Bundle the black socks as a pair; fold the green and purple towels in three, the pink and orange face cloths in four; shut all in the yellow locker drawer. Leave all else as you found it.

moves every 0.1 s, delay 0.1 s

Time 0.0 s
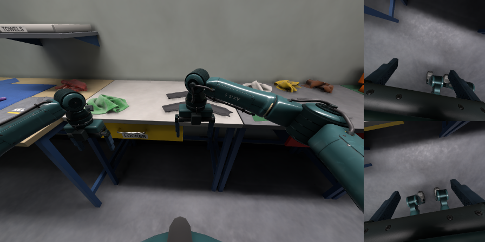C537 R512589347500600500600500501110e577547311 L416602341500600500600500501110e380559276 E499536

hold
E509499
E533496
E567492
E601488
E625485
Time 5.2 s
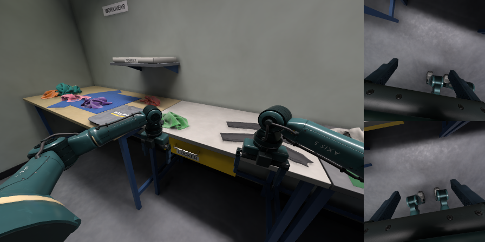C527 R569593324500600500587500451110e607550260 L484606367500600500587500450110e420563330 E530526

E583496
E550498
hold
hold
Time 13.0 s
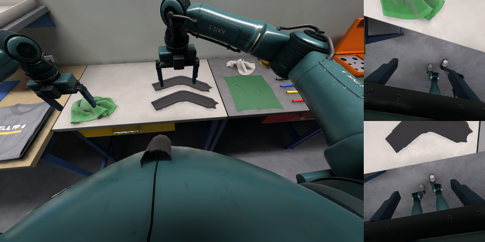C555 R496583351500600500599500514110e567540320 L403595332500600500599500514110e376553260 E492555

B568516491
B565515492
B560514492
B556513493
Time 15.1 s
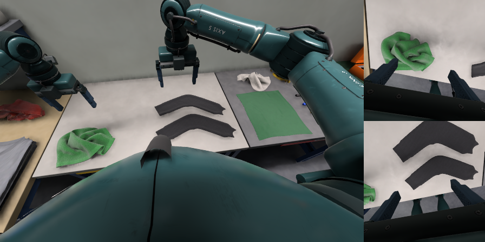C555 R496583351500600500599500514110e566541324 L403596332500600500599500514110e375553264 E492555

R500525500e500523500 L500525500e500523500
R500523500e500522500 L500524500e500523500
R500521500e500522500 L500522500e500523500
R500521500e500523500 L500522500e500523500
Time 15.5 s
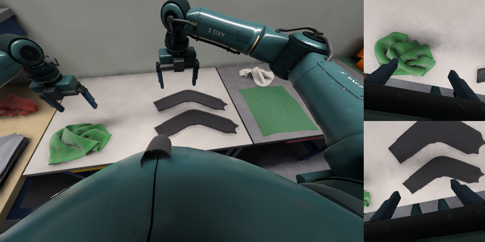C555 R496585351500600500599500514110e566541323 L403597332500600500599500514110e375553264 E492555

R500517500e499520500 L500517500e500521501
R500510500e499513500 L500510500e500514501
hold
hold
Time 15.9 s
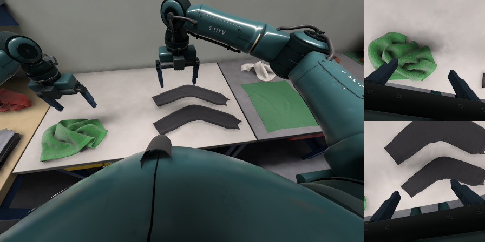C556 R496583351500600500599500514110e566540323 L402596332500600499599500514110e375553264 E492555

R500501500
hold
R500501500500500500493 L500501500500500500493
R506504502500502500500 L509502505500499500500
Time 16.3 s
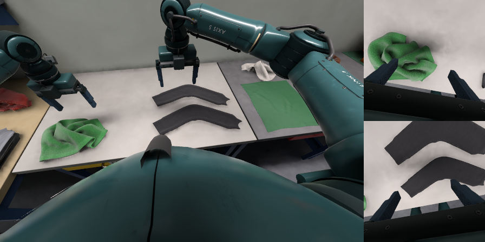C555 R496583351500600500599500514110e566540324 L402596332500600500599500514110e375553264 E492555

R515510506500505500489 L523505512500497500491
R522515510500507500500 L533508517500496500500
R524516510500508500493 L536509519500495500493
R523515510500508500500 L535509519500495500500
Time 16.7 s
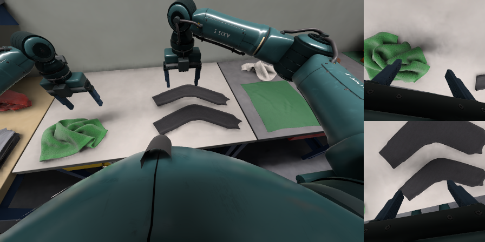C555 R501586353500600500600500508096e570542323 L410597337500600499599500517096e379555270 E492555

R523515510500508500493 L535509518500495500493
R523515510500508500500 L535509518500495500500
R523515509500508500494 L536509519501495500493
R523515510500508500500 L535509519501496500500
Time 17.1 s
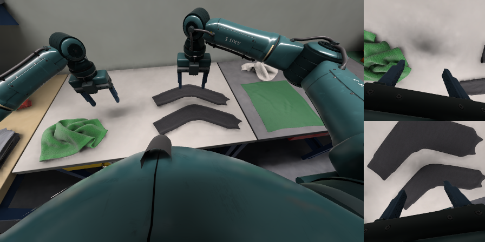C555 R511593357500600500600500497081e577545321 L425601344500600499597500524082e388558280 E492555

R523515510500508500493 L535509518500496500494
R523515510500508500500 L536509518500495500500
R523515510500508500493 L535509518500495500493e528501520
R523515510500508500500 L536509519501495500500e530499520
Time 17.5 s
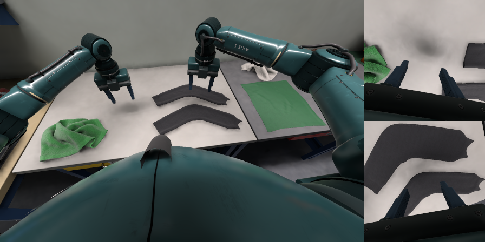C555 R521599361500600500599500485068e583548319 L440605352500600499595501531068e399561290 E492555

R523515509500507499493 L535508519501496500493
R524515510501508499500 L535509518500496499500
R524515510501508500493 L535509518500495499493
R523515510500508500500 L535509519500495500500
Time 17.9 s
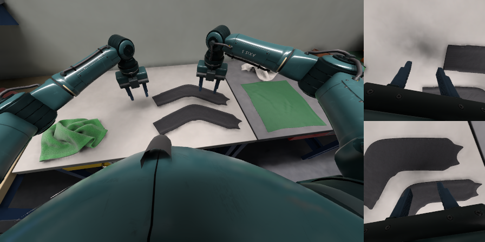C555 R530605365500600500597500474054e588550316 L454609360500600499593500537054e413561298 E492555

R523515510500508500493 L536508519501495500493
R523515510500508500500 L536509519501496500500
R523515509500508500500 L535509518501496500500
R517511507500505500500 L526506514500497500500
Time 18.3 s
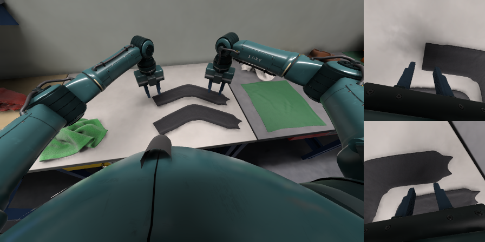C555 R540611369500600500593500463040e591552314 L469612367500600500590500543040e430560303 E492555

L513503507500498500500
hold
L499500500
R500500500
